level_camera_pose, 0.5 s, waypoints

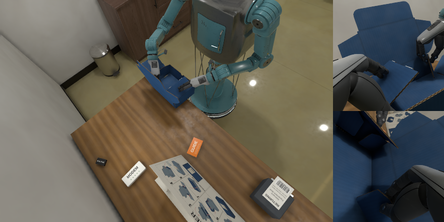R -197 896 702, -19 97 -17, 14 -14 -98, 0, tips 14 39 122, 20 51 125, 4 50 124. L 3 877 625, -58 78 21, 75 42 52, 96, tips 15 13 123, 22 -105 124, 4 -108 125. Base. Camera 960, -12 88 46, 99 14 0
R451724425481597483514486402000t500500500i500500500m500500500 L501719406442578521575542552096t500500500i500500500m500500500 B500500500

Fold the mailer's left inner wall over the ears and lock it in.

R451726425482597484516487402000t505530484i499477487m501489494 L499723405459589520584528548091t501498501i500499500m499503501 B500501500
